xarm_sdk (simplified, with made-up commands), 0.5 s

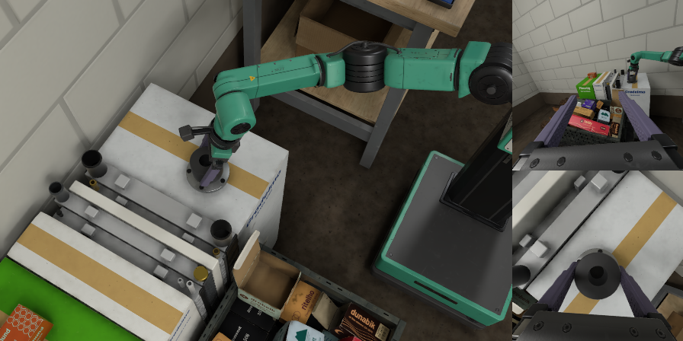R 401 -669 747, 19 -29 -94, -82 -57 1, 74. L 415 96 1013, 40 -91 -11, -92 -38 -11, 80. Camera 819 -305 1878, -37 -20 -91, -49 87 1
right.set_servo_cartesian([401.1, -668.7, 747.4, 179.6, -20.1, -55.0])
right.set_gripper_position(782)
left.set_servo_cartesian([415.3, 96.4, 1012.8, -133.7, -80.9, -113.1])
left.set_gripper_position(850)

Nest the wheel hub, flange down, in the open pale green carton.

right.set_servo_cartesian([406.0, -621.2, 822.2, 180.1, -21.0, -53.8])
right.set_gripper_position(670)
left.set_servo_cartesian([414.1, 98.5, 1013.3, -132.4, -81.0, -114.4])
